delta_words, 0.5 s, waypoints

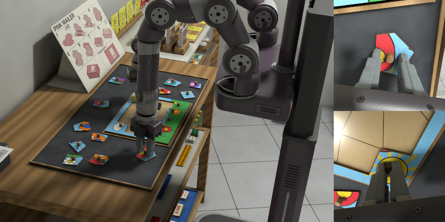R -64 1008 1817, 1 100 0, -96 1 -27, 10. L -31 1014 1447, -1 100 -1, 83 0 -56, 28. Base. Camera 1041, 2 51 86, 100 -4 0

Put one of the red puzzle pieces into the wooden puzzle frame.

R left 1 down 1 away 1 tipaway 0 open 15 L up 1 tipaway 0 close 28 B500500500
